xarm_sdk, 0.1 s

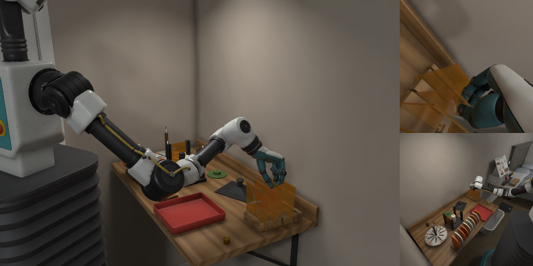R 466 -585 134, -20 -32 -93, 85 -52 0, 0, tips 16 42 123, 21 56 124, 4 56 122, -10 40 66, -22 39 60. Base. Camera -608 -968 666, 81 50 -30, 52 -85 -1
arm.set_servo_cartesian([466.2, -584.6, 133.5, -179.8, 22.2, 58.5])
arm.set_gripper_position(0)
arm.move_thumb(16.1, 41.8, 123.1)
arm.move_index(21.1, 56.3, 123.6)
arm.move_middle(3.7, 55.7, 122.1)
arm.move_ring(-9.9, 40.0, 66.5)
arm.move_little(-21.6, 39.4, 59.5)
base.move(0.0, 0.0, 0.0)

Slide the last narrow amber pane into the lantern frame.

arm.set_servo_cartesian([466.3, -584.6, 157.5, -179.8, 22.2, 58.4])
arm.move_thumb(17.5, 55.1, 118.0)
arm.move_index(20.7, 50.2, 121.1)
arm.move_middle(4.7, 49.1, 118.6)
arm.move_ring(-9.9, 40.0, 66.6)
arm.move_little(-21.4, 39.5, 59.5)
base.move(0.0, -0.1, 0.0)
